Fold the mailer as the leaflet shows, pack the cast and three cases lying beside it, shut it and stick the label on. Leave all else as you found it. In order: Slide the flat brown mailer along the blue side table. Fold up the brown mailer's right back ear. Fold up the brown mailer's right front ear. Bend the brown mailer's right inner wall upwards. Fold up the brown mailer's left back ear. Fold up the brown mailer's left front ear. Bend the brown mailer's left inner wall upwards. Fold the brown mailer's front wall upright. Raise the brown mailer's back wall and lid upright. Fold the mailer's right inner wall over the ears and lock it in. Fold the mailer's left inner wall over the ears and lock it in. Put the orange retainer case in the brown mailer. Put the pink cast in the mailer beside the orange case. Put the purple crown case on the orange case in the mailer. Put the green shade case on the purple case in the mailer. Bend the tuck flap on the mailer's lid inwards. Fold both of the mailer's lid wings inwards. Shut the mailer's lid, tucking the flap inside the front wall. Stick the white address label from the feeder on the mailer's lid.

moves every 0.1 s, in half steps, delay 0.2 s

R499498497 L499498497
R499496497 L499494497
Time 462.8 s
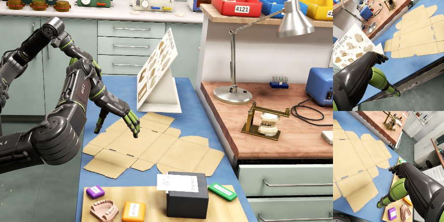C525 R473656535499600500599501510096t515488623i521606624m504606625r487607622l472604602e445621457 L430651626501600500401501489096t515512623i521394624m504394625r487393622l472396602e356651653

R498488499e501488503 L499486497e500492500
R498476499e501476503 L498476499e502482501
R499466497e500466500 L498466499e503472499
R499458497e499460502 L499458497e500462500
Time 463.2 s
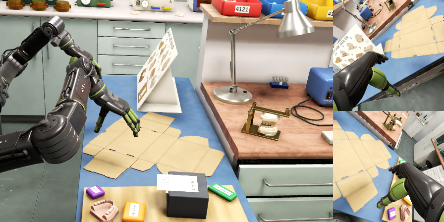C525 R473653536499600500599501510096t515488623i521606624m504606625r487607622l472604602e445619457 L430648626501600499401501489096t515512623i521394624m504394625r487393622l472396602e356648653

R499448497e498456503 L499446497e497448501
R498448499e499456504 L499446497e496448499
R497456498e501458503 L499454497e500460500
R499454497e501456503 L499456497e502460501
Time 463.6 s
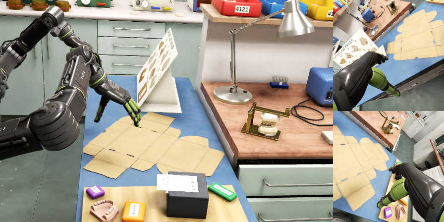C525 R473643535499600500599501510096t515488623i521606624m504606625r487607622l472604602e445610457 L430638626501600500401501489096t515512623i521394624m504394625r487393622l472396602e355638653

R499456497e500458500 L498454499e500460500
R499458497e499460502 L498458499e500464500
R498462499e501462503 L498462496e502466501
R498458499e501460503 L498458496e500464500
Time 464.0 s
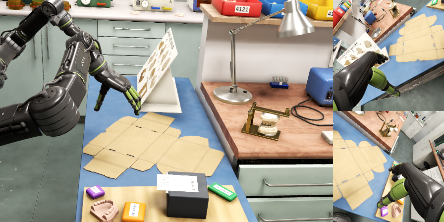C525 R473633535499600500599501510096t515488623i521606624m504606625r487607622l472604602e445601457 L430628627501600499401500489096t515512623i521394624m504394625r487393622l472396602e355629653

R497458498e502458501 L499458497e502464501
R498456496e500456500 L498456499e502462501
R499456497e500458500 L498454499e502462501
R499456497e501458503 L498456496e500460500
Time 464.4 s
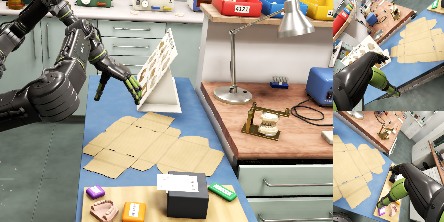C525 R473626536499600500599501510096t515488623i521606624m504606625r487607622l472604602e445592457 L430621627501600499401501489096t515512623i521394624m504394625r487393622l472396602e355620653

R497454498e501456503 L498452496e500458500
R497452498e501454503 L498454496e500458500
R497452498e499454502 L498450499e500456500
R499456497e499458502 L498456499e502462501
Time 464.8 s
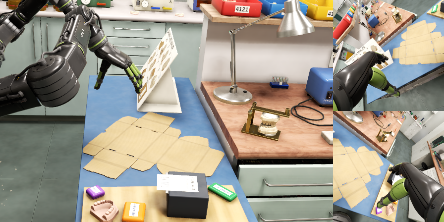C525 R473616536499600500599501510096t515488623i521606624m504606625r487607622l472604602e445583457 L430611626501600500401501489096t515512623i521394624m504394625r487393622l472396602e355611653

R499460497e502462501 L498458496e502464501
R498460496e502460501 L498460496e503466499
R497466498e502462501 L498466496e504474501
R497476498e502470501 L498474499e504484501
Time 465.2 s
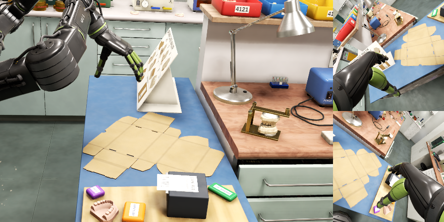C525 R473606535499600500599501510096t515488623i521606624m504606625r487607622l472604602e445574457 L430601626500600500401500489096t515512623i521394624m504394625r487393622l472396602e355602653

R497486498 L498484499e501492498
Le501498503
hold
hold
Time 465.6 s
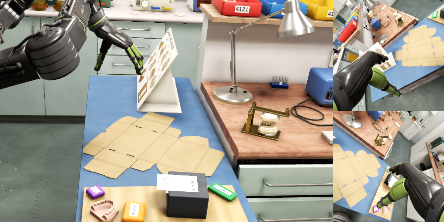C525 R473604536499600500599501510096t515488623i521606624m504606625r487607622l472604602e445570457 L431599627501600499401500489096t515512623i521394624m504394625r487393622l472396602e356600653

hold
hold
R499498497 B500503500
B499511500
B497521501
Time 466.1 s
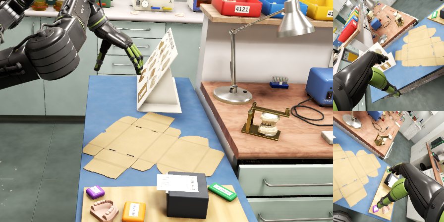C525 R473604536499600500599501510096t515488623i521606624m504606625r487607622l472604602e445570457 L430599627501600499401500489096t515512623i521394624m504394625r487393622l472396602e356600653

B496532501
B495541502
B495548502
B494553502
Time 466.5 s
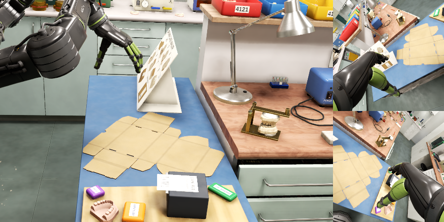C525 R470604547499600500599501511096t515488623i521606624m504606625r487607622l472604602e443570470 L427599638501600500401501488096t515512623i521394624m504394625r487393622l472396602e353600665

B494554501
B494553501
B495550502
B495546502
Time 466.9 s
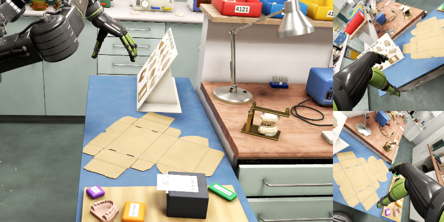C525 R465604569499600500599501511096t515488623i521606624m504606625r487607622l472604602e438570493 L422599660501600499401500488096t515512623i521394624m504394625r487393622l472396602e347600688

B496539501
B496530501
B498520501
B499509501
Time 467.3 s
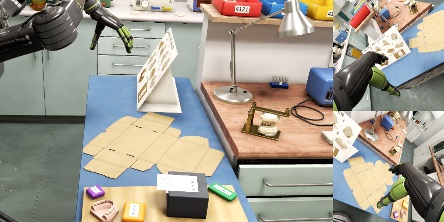C525 R461604588499600500599501512096t515488623i521606624m504606625r487607622l472604602e434570509 L417599678501600499401500487096t515512623i521394624m504394625r487393622l472396602e342599705

hold
hold
hold
hold
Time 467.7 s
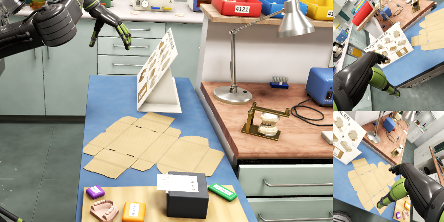C525 R460604591499600500599501512096t515488623i521606624m504606625r487607622l472604602e434570511 L417599681500600500401500487096t515512623i521394624m504394625r487393622l472396602e341598707

hold
hold
hold
hold
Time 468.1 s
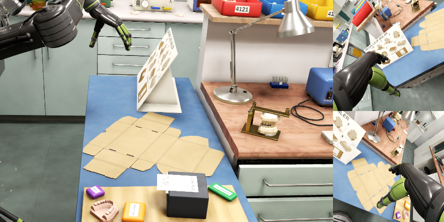C525 R460604592499600500599501512096t515488623i521606624m504606625r487607622l472604602e434570512 L416599682501600499401501487096t515512623i521394624m504394625r487393622l472396602e341600707

hold
hold
Li499500500m500504500
Li498500500m500524497r500516501l500505502
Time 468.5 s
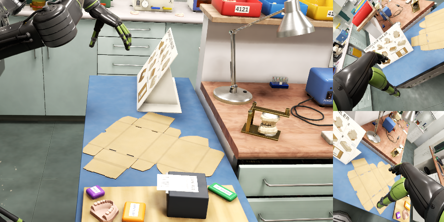C525 R460604591499600500599501512096t515488623i521606624m504606625r487607622l472604602e434570512 L417599681501600500401500487096t515512623i521394624m504394625r487393622l472396602e341599707

Li496500500m501551480r500543492l502529507
Li495500500m502555456r502562465l506558491
Lm502535456r503548448l507559463
Lm501512473l505533455
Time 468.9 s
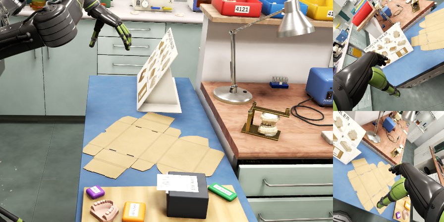C525 R460604591499600500599501512096t515488623i521606624m504606625r487607622l472604602e434570512 L417599681501600499401500487078t515512623i517394624m505444605r488438612l474427608e341599707

Lm501503492l501507466
Lm500501495l500500489
Lr500500495l500500495
Ri499500500m500496500
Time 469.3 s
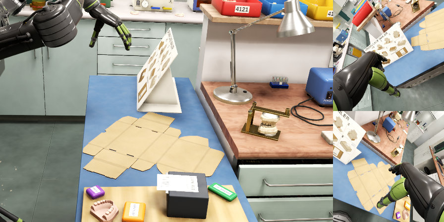C525 R460604591499600500599501512096t515488623i521606624m504606625r487607622l472604602e434570512 L417599681501600499401500487071t515512623i515396624m506457577r490460570l479461562e341599707

Ri497500500m500476497r500484501l500495502
Ri496500500m501449480r500456492l502471507
Ri495500500m502445456r502438465l506442491
Rm502465456r503452448l507441463
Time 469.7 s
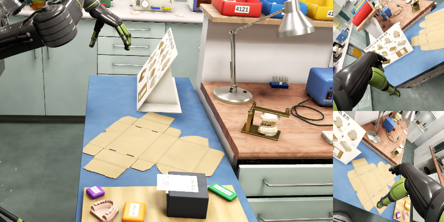C525 R460604591499600500599501512095t515488623i519606624m504591624r487597623l472601604e434570512 L417599681501600499401500487071t515512623i515396624m506456574r490460566l478461560e341599707

Rm501488473r502478457l505467455
Rm501497492l501493466
Rm500499495r500500495l500500489
Rr500500498l501500498
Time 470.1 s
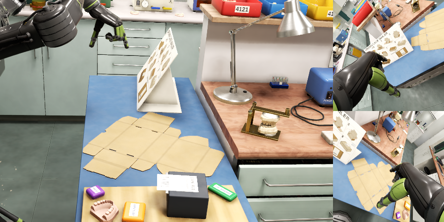C525 R460604591499600500599501512072t515488623i515605624m506544578r490540570l478539565e434570512 L417599681501600499401500487071t515512623i515396624m506456574r490460566l478461560e341599707

Rr500500498l500500498
Rr500500498l500501497 L500502500497502501500
Rr500500498l500500498 L508508503494504501500
L516518509490508500500
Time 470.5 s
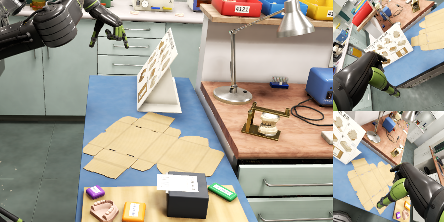C525 R460604591499600500599501512072t515488623i515605624m506544574r490540568l479539561e434570512 L417599681501600499401500487071t515512623i515396624m506456574r490460566l478461560e341600707

Rr500501499 L524528511487510501500e520544499
L534540511484514501500e528556498
L543550508483520500500e533558494
L554564503481524499500e537564489
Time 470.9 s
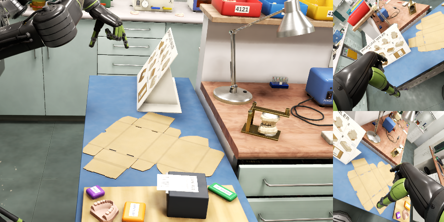C525 R460604591499600500599501512072t515488623i515605624m506544574r490540566l479539560e434570512 L422606684499599490400499495071t515512623i515396624m506456574r490460566l478461560e345608707

L563574493480526498500e547566484
L574584478480530498500e560574476
L583594460481536496500
L591596441483540496500
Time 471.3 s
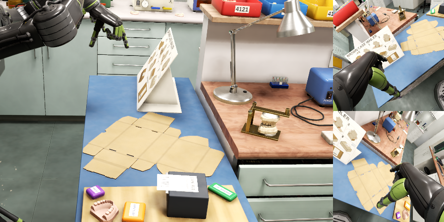C525 R460604591499600500599501512072t515488623i515605624m506544574r490540566l479539560e434570512 L433619683496597477401499513071t515512623i515396624m506456574r490460566l478461560e356622703

L594600419487542494500e588556453
L595598398491544492500e591546446
L591592378495546489500e593538438
L587586363499550487500e598526431
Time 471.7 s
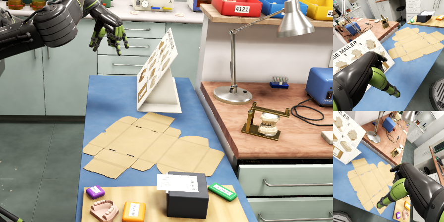C525 R460604591499600500599501512072t515488623i515605624m506544574r490540566l479539560e434570512 L456643666489594467411506545071t515512623i515396624m506456574r490460566l478461560e374634693

L578578355505550486500e597514426
L566568351510550485500e592502422
L554558358514548483500e583494421
L543548367516546480500e576486424
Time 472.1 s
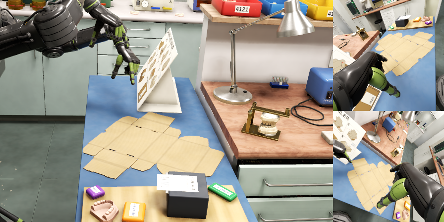C525 R460604591499600500599501512072t515488623i515605624m506544574r490540566l479539560e434569512 L472659640486595473431510572071t515512623i515396624m506456574r490460566l478461560e395637678

L534540380518544481500e565480426
L528532396518540481500e558476430
L522524411518536481500e547476435
L516516431517530482500e537478446
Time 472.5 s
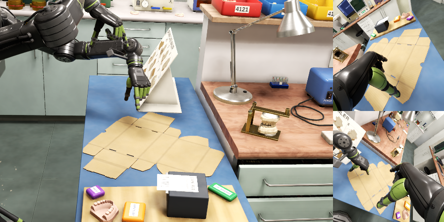C525 R460604591499600500599501512072t515488623i515605624m506544574r490540566l479539560e433569512 L482670614491599489461507592071t515512623i515396624m506456574r490460566l478461560e410633662

L513512446515524486500e529480454
L510508461512518489500e520484463
L505504475507512493500e513488475
L501500488
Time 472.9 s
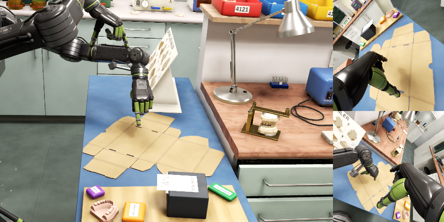C525 R460604591499600500599501512072t515488623i515605624m506544574r490540566l479539560e434570512 L486674599503600503483497599071t515512623i515396624m506456574r490460566l478461560e416629652

L499498497501500498500
hold
hold
hold
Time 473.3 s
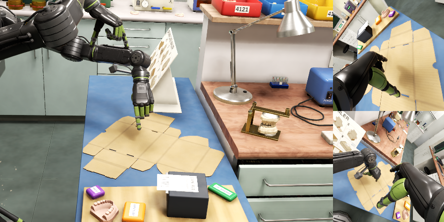C525 R460604591499600500599501512072t515488623i515605624m506544574r490540566l479539560e434569512 L487675598504600505485496599071t515512623i515396624m506456574r490460566l478461560e417628651

hold
L496496499
L494496498
L496496499
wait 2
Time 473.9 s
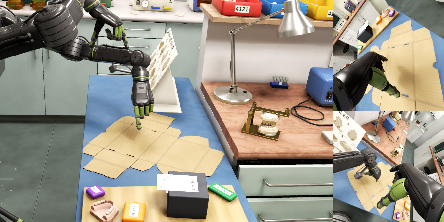C525 R460604591499600500599501512072t515488623i515605624m506544574r490540566l479539560e434569512 L487674598504600505485496599071t515512623i515396624m506456574r490460566l478461560e416628651

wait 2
R501534477500490500500t500510502i500490502 Lt500495501i500505501
R506568453500480500500t500512502
R509586438500476500500t500507501i500491501 L497498498t500494501i500505500
R509582438501476498500t500503500i500496500 Lt500494500i500500499
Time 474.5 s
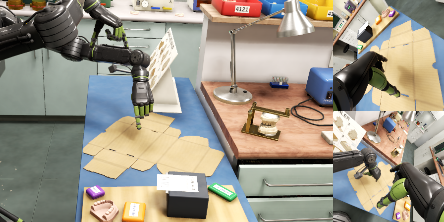C525 R461609588499600500599501517064t515493624i515600625m506544574r490540566l479539560e435575505 L487674598504600505485496599066t515510624i515401626m506456574r490460566l478461560e416628651

R507584440500476500500t500502500e489560420
R507580444500476500500t500508501i500491501m500500499r500500499l500500499e482552424 Li500496498
R509582445500476500500t500502500i500499500m501500500r500500499e476552425 L497496501498502499500
R509582445500476500500t500507501i500491501m500500499
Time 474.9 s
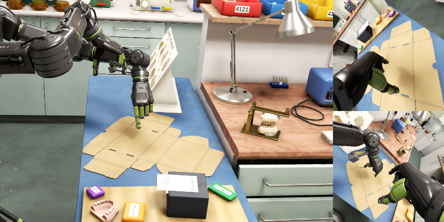C525 R463628575499600500594501534055t515499625i515593625m506544574r490540566l479539560e432587488 L487674598504600505485496599056t515503624i515407627m506456574r490460566l478461560e416629652

R508584442500476500500t500498499i500504499m500500501r500500501 Lt500498501i500493499
R508584442501476498500r500500501l500500501 Lt500491501i499500500m500500498r500499499l501500499
R508584442501476498500 Lt500501500i500497498m501500500r500499500l501500500
R509580445500476500500 Lt500501500m500500501
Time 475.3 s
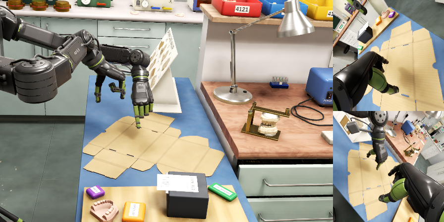C525 R465646563500600500586501550048t515503625i515589626m506544574r490540566l478539559e426599474 L487674598505600504486497599056t515501624i515403627m506456574r490460566l478461560e416629652

R509582445500476500500e466528462 Lt500496501i500504501m500500499r500500499l500500499
R507582447500476500500l501500500 L498500503t500485501i500511501m500500497r500500497l500500497
R506580453501480498500 L496508502t501476500i501520501
R505576465501484498500 L497522501t501477498i501521500m500500497r500500497l501500497
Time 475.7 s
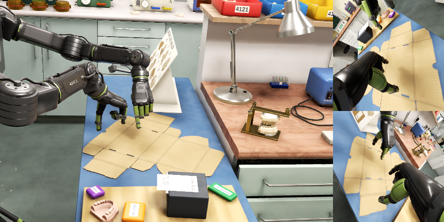C525 R467667549500600500574500567053t515501624i515593625m506544575r490540566l478539560e418605464 L487674598505600504486497599046t515495626i515410628m506456573r490459565l479461558e416629652

R502572480 L497540501t500516499i500487497m500500503r500500502l500500502
R502562494 L497552501i499479497
R499538502 L498538503
R498512503500500500500 Lr500500502
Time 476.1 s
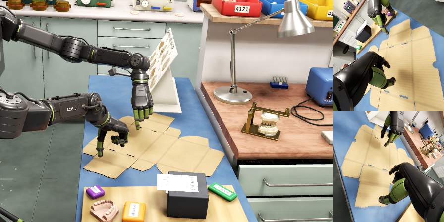C525 R468683544500600500569500572053t515501624i515593625m506544575r490540567l479539560e415612463 L487682598505600504486496599045t516494626i515411627m506457573r490460564l479461558e416632650

Ll500500501
hold
hold
hold
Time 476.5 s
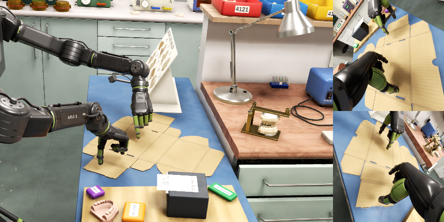C525 R468684544500600500569500572053t515501624i515593625m506544575r490540567l479539560e415613463 L487684598505600504486497599057t515503625i515404625m506456574r490460566l479461560e415632649

R498496503
R498494503
hold
L498498503
hold
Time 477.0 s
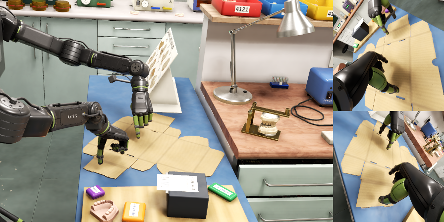C525 R468684544500600500569500572053t515501624i515593625m506544575r490540567l479539560e415613463 L487684598505600504486497599057t515503625i515404625m506456574r490460566l479461560e415632649

hold
R497508498 L500506500
R495520494 L503516499
R494526491 L506520499
R496524492 L506518499
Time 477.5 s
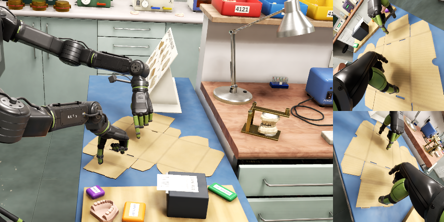C525 R468685544500600500569500572053t515501624i515593625m506544575r490540567l479539560e415613463 L487685598505600504486497599057t515503625i515404625m506456574r490460566l479461560e416633648

R497512498 L503510499
R497502501
hold
hold
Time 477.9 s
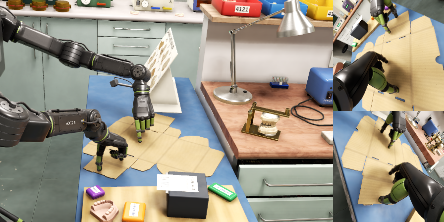C525 R467689542500600500569500572053t515501624i515593625m506544575r490540567l479539560e414615463 L489688597505600504486497599057t515503625i515404625m506456574r490460566l479461560e416633646

hold
R499500502
R499502502
R497504501 L497504501
R497504501
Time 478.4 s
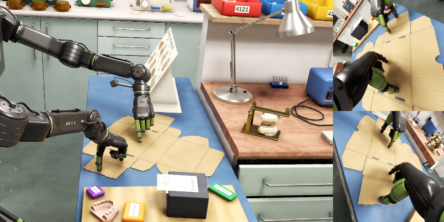C525 R467690542500600500569500572053t515501624i515593625m506544575r490540567l479539560e414615463 L489688598505600503486497599057t515503625i515404625m506456574r490460566l479461560e416633646

R497504501 Li499499500
R497506501
hold
hold
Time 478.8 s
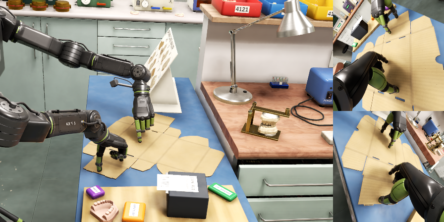C525 R467690542500600500569500572053t515500624i515593625m506544575r490540567l479539560e415615463 L488688597505600503486498599057t515503625i515404626m506456574r490460566l479461560e416633645

R499504494500498500500 L497504498503498499500
R503504485500494500500 L494504491503494499500i499498500
R506504477501492498500 L490504486503492499500
R508504474501488498500 L487504484502488501500
R513504475498486499500t497500500 L483506486502486501500
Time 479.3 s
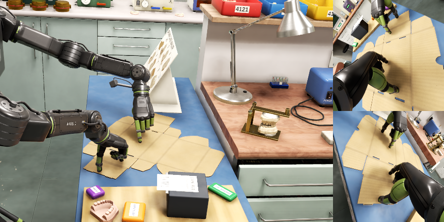C525 R468690540499600500567500575053t518501624i515593625m506544575r490540567l479539560e414614463 L488688596505600503483498598058t515503625i514404626m506456574r490460566l479461560e415634646

R515504479499484497500t496499500 L479506488502484501500
R515504481501480498500 L476506493502480501500i502499499
R517504485500478500500t498500500 L473506496503478502500
R519502494498478499500i499498501 L470506501503478502500i503501500
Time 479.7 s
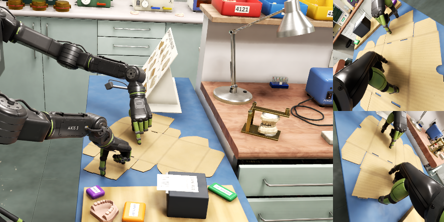C525 R471691536500600500559499581055t515500624i516594625m506544575r490540567l479539560e414613462 L485688593505600504473498596058t515503625i513403625m506456574r490460566l479461560e412637651

R518504498498476499500t498501500 L469506506502478501500i503503501
R518504502497478501500 L470506508502480501500i503504501
R516504509499480502500 L472506512502480501500
R515504513499480502500t499502500i499501500 L471506514503480502500i503506502
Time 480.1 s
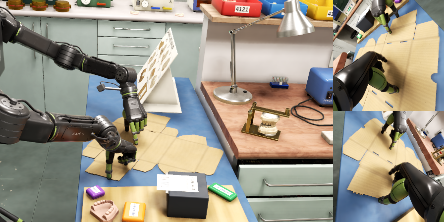C525 R475690535501600501545499589054t515499624i516592626m506544575r490540567l479539560e416614465 L480689593504600504457498590060t515503625i514399624m506456574r490460566l479461560e408640657

R516504516498478499500 L473508515503480502500i502507502
R515504517498478499500 L473508515501480503500i502508502
R515504517498480499500t500508501i500496500m500500498r500500498l500500499 L471508517502480504500i501510502
R510504514500484500500t501513501i501491500m500500497r500500497l500500497 L477506516503486502500i501511502
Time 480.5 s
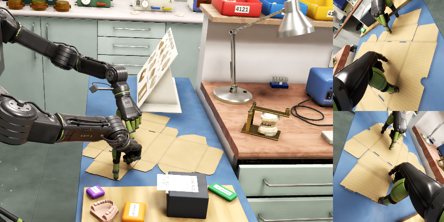C525 R479690537500600501531499595055t515498624i515592626m506544575r490540567l479539560e420617470 L476689595504600505445498583060t515503625i516398624m506456574r490460566l479461560e403642663

R503504509t501514501i501490500m500500497l501500497 L486508510503492502500i501512502
Rt500509500i500495500m500500497r500500497 Li500512502
Rt500504500i500501500m500500497r500500497l501501497 Li500512502
Rt500501500i500504500m500500497
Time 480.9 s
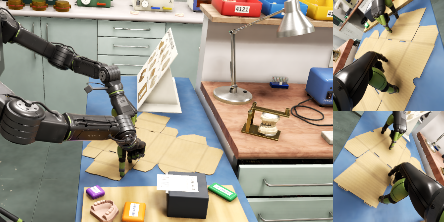C525 R481690539500600500523500597044t515505625i515583626m506544571r490540563l479539557e422618473 L473689596504600504437499578059t515503625i516401625m506456574r490460566l479461560e401643665

R494492501t500498500i500506500m500500497r500501498l500501498 L497494508i500512502
R488466499i500506500m500500499 L504470512i500512502
R476454500498502499500t500495500i500506499m500500506r500500505l500499505 L520458521502492504500
R456466501496504499500m500500506 L538466533502480504500i499496500
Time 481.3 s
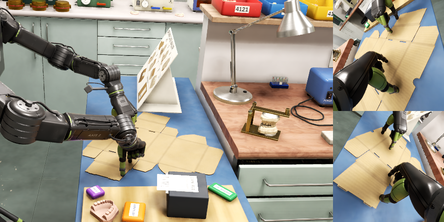C525 R480689539500600500522500597046t515505625i515588626m506544568r490541561l479540555e421617471 L473688597503600505437497578055t515503625i516409626m506456574r490460566l479461560e402642665

R451484500496504502500m500500505 L537484535502478504500i499491499
L521494519
L505498506i500495499
R499498502500500500500
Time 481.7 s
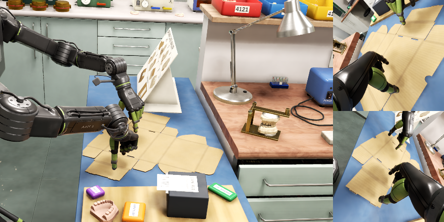C525 R473683539499600498525502597053t515501625i515593625m506544574r490540566l479539559e418613466 L479682603499600506429495570056t515503625i515407626m506456574r490460566l479461560e405639664

hold
hold
R472498502497504501500 L524496521501486503500
R446498501494506501500 L552494541499472504500
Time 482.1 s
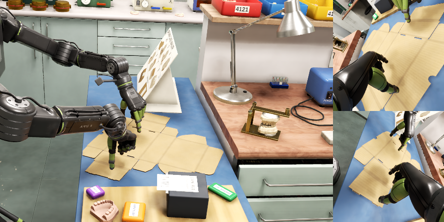C525 R473683539499600498525502597053t515501625i515593625m506544574r490540566l479539560e418613466 L480682603499600506429495570058t515503625i515404626m506456574r490460566l479461560e405639664

R434498501492508502500 L563494550499466504500
R434498501492508502500 L561496552501464506500
R431498501493508503500 L564496556501464506500
R432498500494508501500 L560498554499466504500
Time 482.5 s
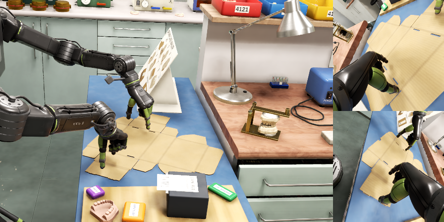C525 R460683539498600493530507595053t515501625i515593625m506544574r490540566l479539560e414611461 L492682613494600506415492552058t515503625i515404626m506456574r490460566l479461560e409636660

R434500501494508501500 L559500552501468503500
R443504502493506503500 L554502549501472503500
R463514501e498500499 L533512533502480501500
R480524501499502502500 L514522515502490501500
